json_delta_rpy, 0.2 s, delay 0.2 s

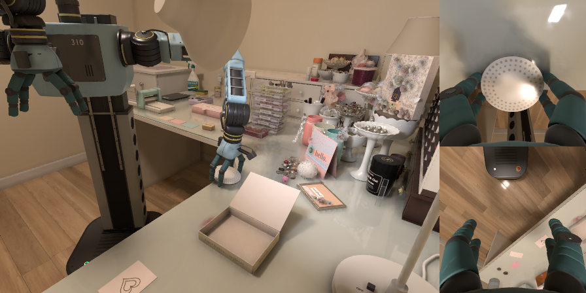R 407 63 287, 0 0 -100, 0 100 0, 112, tips 19 -66 131, 19 66 131, -19 66 131, -19 -66 131. L 279 494 16, -11 -11 -99, 71 -71 0, 95, tips 19 55 130, 19 -56 131, -19 -53 130, -19 52 130. Camera 981 390 435, -91 10 -41, 11 99 1

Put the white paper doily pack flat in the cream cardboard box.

{"left": {"position": {"x": -0.2, "y": 0.1, "z": -0.4}}}
